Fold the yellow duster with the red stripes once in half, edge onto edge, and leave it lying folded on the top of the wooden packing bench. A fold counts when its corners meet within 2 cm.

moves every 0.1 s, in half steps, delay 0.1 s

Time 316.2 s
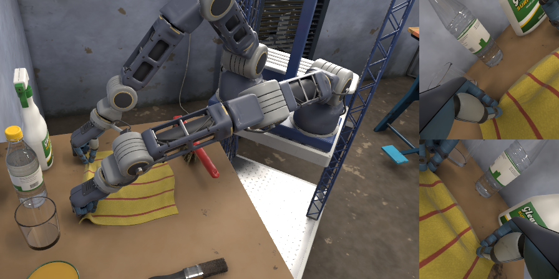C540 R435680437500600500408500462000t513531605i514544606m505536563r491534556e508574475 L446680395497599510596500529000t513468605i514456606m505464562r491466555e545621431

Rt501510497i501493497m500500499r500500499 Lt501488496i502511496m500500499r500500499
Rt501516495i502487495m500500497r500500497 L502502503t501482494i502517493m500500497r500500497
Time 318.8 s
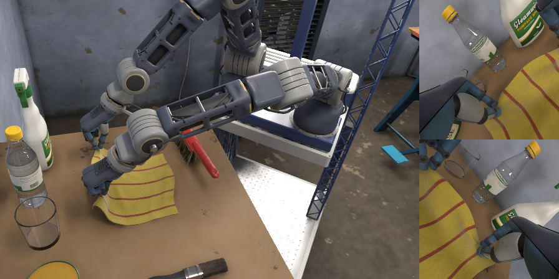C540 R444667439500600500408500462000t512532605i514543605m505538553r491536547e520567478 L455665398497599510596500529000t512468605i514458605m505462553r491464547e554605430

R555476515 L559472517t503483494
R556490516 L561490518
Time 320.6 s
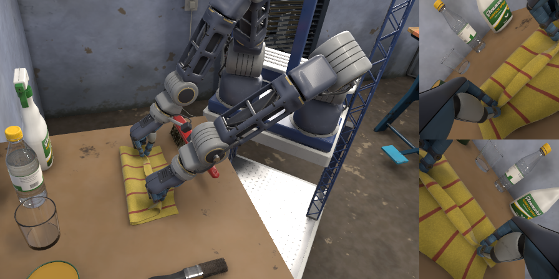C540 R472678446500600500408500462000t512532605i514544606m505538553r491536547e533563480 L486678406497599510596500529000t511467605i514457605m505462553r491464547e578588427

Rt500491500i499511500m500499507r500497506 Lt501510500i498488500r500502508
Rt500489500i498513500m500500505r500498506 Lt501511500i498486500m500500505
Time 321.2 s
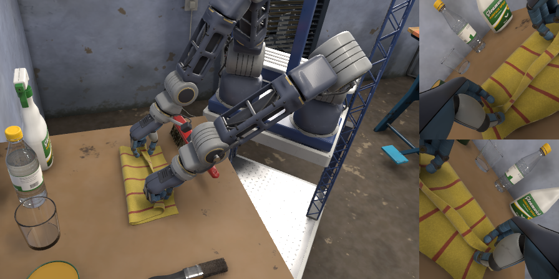C540 R472678446500600500408500462012t513522605i513557606m505537561r491533555e533563480 L486678406497599510596500529013t513478604i513443605m505463560r491466555e578588427

R515498512503500491500 L514496500502500489500
R530498521509500480500 L529496500506500480500m500500501
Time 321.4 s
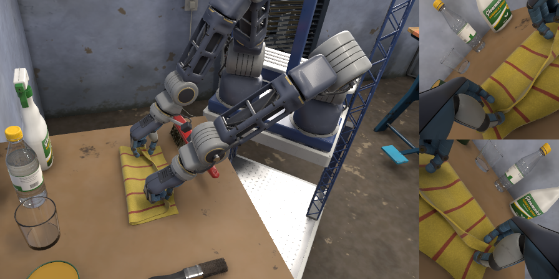C540 R473678447502600501408503462012t513522605i512557606m506536562r491533556e533562481 L487678406500599511596497529013t512478605i513443605m505463561r491466556e578587428

R540498524513500475500 L538496499507500474500
R541496523511498476500 L539496498507500474500
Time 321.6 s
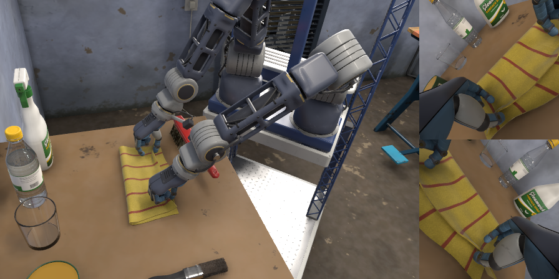C540 R476678449509599504408510462012t513522605i512557606m506536562r491533556e534562481 L491678406507599513595490529012t512478605i513443605m505463562r491466556e578587428

R540498522506498484500 L537498502505500482500
R538502518503500493500 L534502504
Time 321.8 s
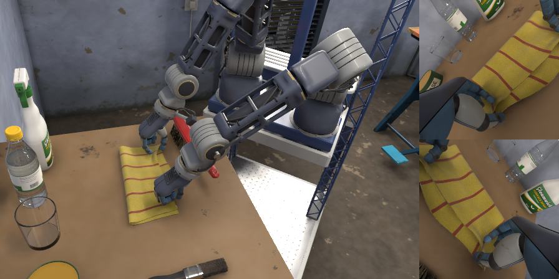C540 R482678452518598508410520462012t513522605i512557606m506536562r491533556e537560484 L496678406517597516594479528012t512478605i513443605m505463562r491466556e579586429

R526504511 L524502504
R513500506 L512498504
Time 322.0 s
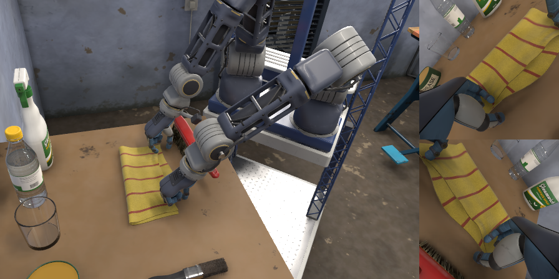C540 R485679453519598508410521462012t513522605i512557606m506536562r491533556e538560484 L499679406517597516594479528012t512478605i513443605m505463562r491466556e581585429

R505478504498500501500i500499500 L502480503499500503500
R499452503498500504500 L501458502499500506500
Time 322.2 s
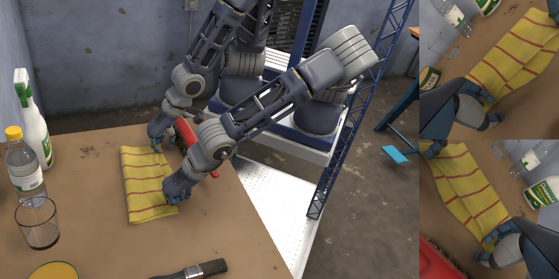C540 R486677453518598508410520462012t513522605i512557606m506536562r491533556e540559485 L499677407516597516594480528012t512478605i513443605m505463562r491466556e581584429

R488430503497500507500 L502436499497500507500
R477416501497500507500 L500422496497500507500e531478511
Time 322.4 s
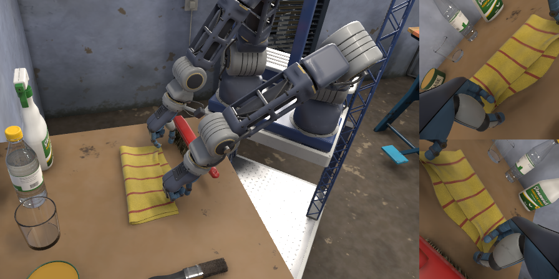C540 R485672453517598507409518462012t513522605i513557606m506536562r491533556e543558487 L499673406515598515594481528012t512478605i513443605m505463562r491466556e583583430

R463414502498500508500 L497416488498500508500
R453420504497500509500 L494418483498500508500
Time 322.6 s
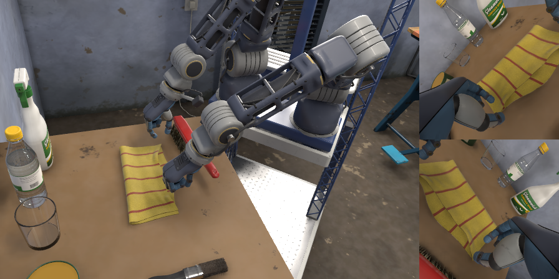C540 R482663453514599506409516461012t513522605i513556606m506536562r491533556e548557491 L499664406512598514595484529012t512478605i513443605m505463562r491466556e586580431

R454438506497502507500 L492434484498500508500
R463460505499500506500 L494454487
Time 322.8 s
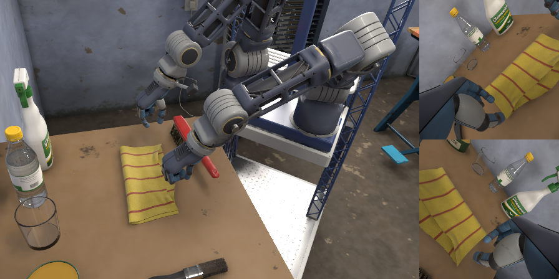C540 R475654454511599505408512462012t513522605i513556606m506536562r491533556e550555495 L497654403508599513595488529012t512478605i513443605m505463562r491466556e589578432

R481480503 L499476491499500503500
R494494502498500501500
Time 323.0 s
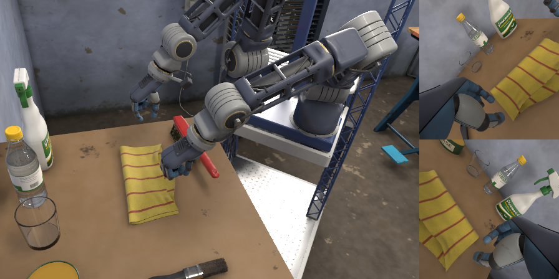C540 R473651454509599505408511461012t513522605i513556606m506536562r491533556e549555496 L497651402507599513595489529012t512478605i513443605m505463562r491466556e590578432

L501498502
hold
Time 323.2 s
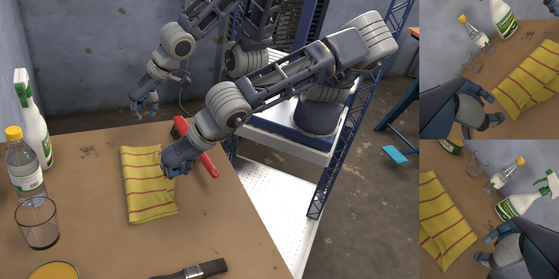C540 R472651454510599504408510461012t513522605i513556606m506536562r491533556e549555496 L497651402507599513595489529012t512478605i513443605m505463562r491466556e590578432

R502498503
L501498502
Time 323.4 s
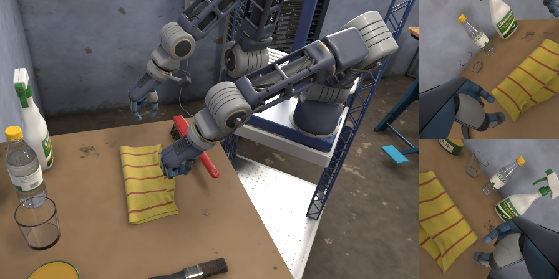C540 R473651454510599504408510461012t513522605i513556606m506536562r491533556e549555496 L497651402507599513595489529012t512478605i513443605m505463562r491466556e590578432

R501498502
hold
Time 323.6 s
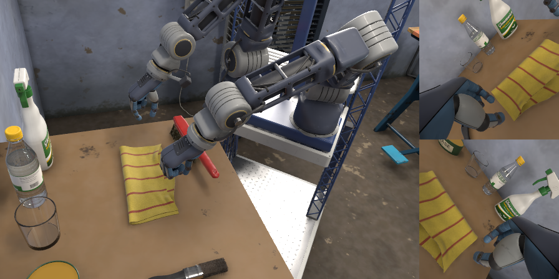C540 R473651454510599504408510461012t513522605i513556606m506536562r491533556e549555496 L497651402507599513595489529012t512478605i513443605m505463562r491466556e590578432

hold
hold
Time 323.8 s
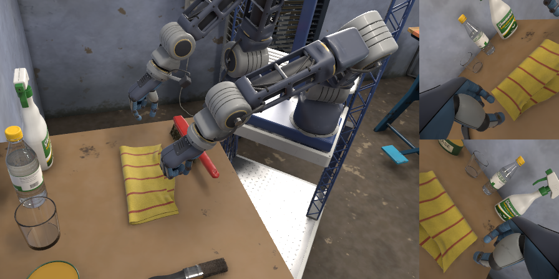C540 R473651454510599504408510461012t513522605i513556606m506536562r491533556e549555496 L497651402507599513595489529012t512478605i513443605m505463562r491466556e590578432

hold
hold
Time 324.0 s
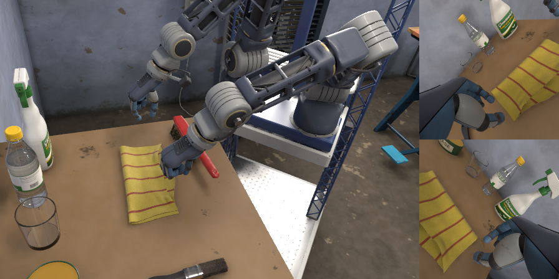C540 R473651454510599504408510461012t513522605i513556606m506536562r491533556e549555496 L497651402507599513595489529012t512478605i513443605m505463562r491466556e590578432

hold
hold
